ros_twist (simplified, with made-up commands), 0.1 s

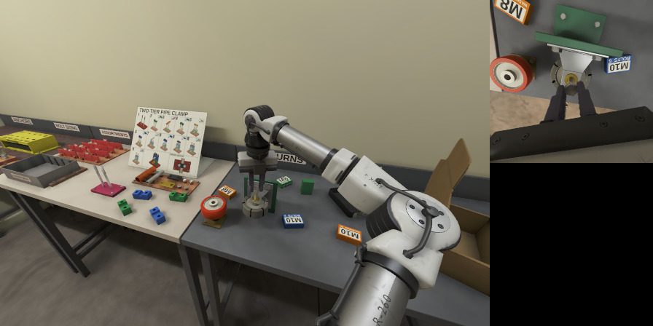R 730 -29 159, 0 0 -100, 13 -99 0, 20. Base. Camera 261 1 515, 87 1 -49, 1 -100 0

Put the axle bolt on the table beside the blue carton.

twist: {linear: {x: 0.000, y: -0.003, z: 0.107}, angular: {x: 0.00, y: 0.00, z: 0.00}}
gripper: {position: 0.000}
cmd_vel: {linear: {x: 0.000, y: 0.000}, angular: {z: 0.00}}
